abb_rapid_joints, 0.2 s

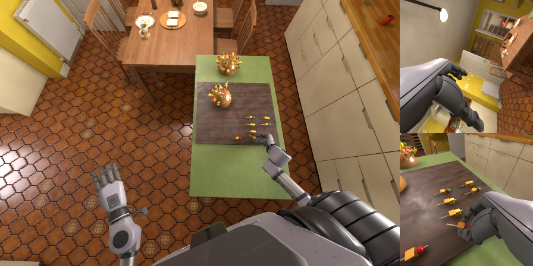R joints -39 28 104 -14 -33 115, 300 -432 28, 45 36 -82, 40 -90 -17, 3, tips 17 33 124, 21 57 125, 5 45 63, -12 43 56, -28 40 51. L joints -49 23 130 -83 -24 71, 331 315 261, 68 42 -61, -73 29 -62, 96, tips 15 12 123, 26 -105 124, 5 -106 125, -16 -106 122, -40 -102 103. Torso joints 636. Base. Camera 209 -18 840, 29 -11 -95, -35 -94 0
T_ROB_R: MoveAbsJ [-39.4,28.5,104.2,-14.1,-32.5,114.9], vmax, fine, tool0;
T_ROB_R: g_MoveTo 3.4;
T_ROB_R: Set_thumb [16.9,32.8,124.2];
T_ROB_R: Set_index [21.3,57.4,125.5];
T_ROB_R: Set_middle [5.0,44.9,62.7];
T_ROB_R: Set_ring [-11.8,43.4,55.6];
T_ROB_R: Set_little [-27.7,40.0,50.7];
T_ROB_L: MoveAbsJ [-48.6,22.5,130.0,-83.0,-23.9,71.3], vmax, fine, tool0;
T_ROB_L: g_MoveTo 96.0;
T_ROB_L: Set_thumb [15.0,12.0,123.1];
T_ROB_L: Set_index [25.9,-105.4,124.4];
T_ROB_L: Set_middle [5.0,-106.2,125.3];
T_ROB_L: Set_ring [-16.1,-106.3,121.7];
T_ROB_L: Set_little [-39.7,-102.0,103.2];
Set_torso [635.9];
Set_base [0.0,0.0,0.0];

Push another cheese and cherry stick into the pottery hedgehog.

T_ROB_R: MoveAbsJ [-38.9,27.9,103.1,-14.2,-31.9,114.4], vmax, fine, tool0;
T_ROB_R: g_MoveTo 0.0;
T_ROB_R: Set_thumb [19.8,44.1,120.6];
T_ROB_R: Set_index [20.3,45.7,121.1];
T_ROB_R: Set_middle [5.0,45.0,62.6];
T_ROB_R: Set_ring [-11.6,42.8,55.8];
T_ROB_R: Set_little [-27.3,39.3,51.3];
Set_base [-0.1,-0.2,0.0];
